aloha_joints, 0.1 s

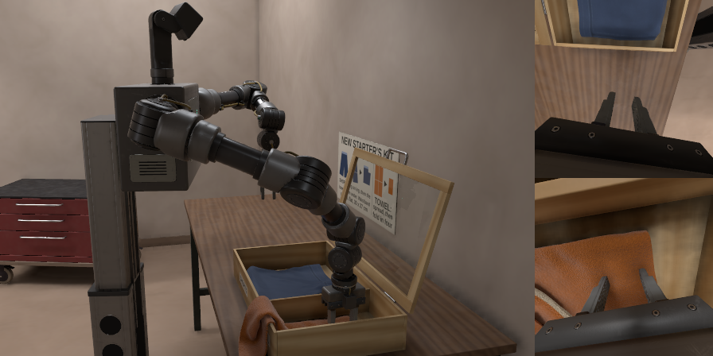R joints 72 13 -125 64 -49 0 -140, 541 -198 25, -1 0 -100, 96 28 -1, 52. L joints 100 55 -118 136 -72 -10 79, 360 339 264, 0 0 -100, -100 -2 0, 30. Torso joints 911. Base. Camera 294 -1403 717, 3 98 -22, 100 -4 -1
[1.749, 0.958, -2.059, 2.371, -1.254, -0.170, 1.380, 0.27, 1.263, 0.233, -2.175, 1.115, -0.847, 0.003, -2.452, 0.48, 0.911, 0.000, 0.000, 0.000]

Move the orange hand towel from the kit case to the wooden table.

[1.750, 0.957, -2.059, 2.370, -1.254, -0.168, 1.379, 0.27, 1.259, 0.231, -2.177, 1.104, -0.844, 0.007, -2.456, 0.38, 0.911, 0.000, 0.000, 0.000]
